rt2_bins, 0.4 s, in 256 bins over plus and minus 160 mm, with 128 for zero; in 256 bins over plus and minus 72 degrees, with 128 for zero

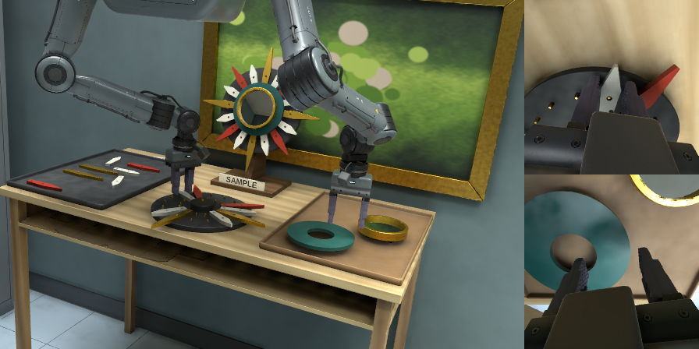R 136 -440 877, 0 0 -100, 21 -98 0, 65. L 192 74 833, 0 1 -100, 87 -50 0, 31. Base. Camera -1137 -743 1358, 88 38 -28, 41 -91 9

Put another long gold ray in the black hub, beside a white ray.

0 128 128 128 128 128 128 78 131 150 153 128 128 133 170 128 128 128
